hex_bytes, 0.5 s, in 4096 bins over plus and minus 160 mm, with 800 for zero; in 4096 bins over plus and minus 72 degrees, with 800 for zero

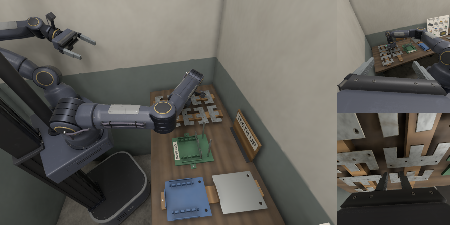R -2 625 646, -42 91 -4, 9 0 -100, 33. L -412 267 724, 88 43 -20, -29 14 -95, 110. Base. Camera 1508, -6 70 71, 100 8 0

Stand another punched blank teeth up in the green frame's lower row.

80D8038877FE7FC800FFF800800800800800800000800800800
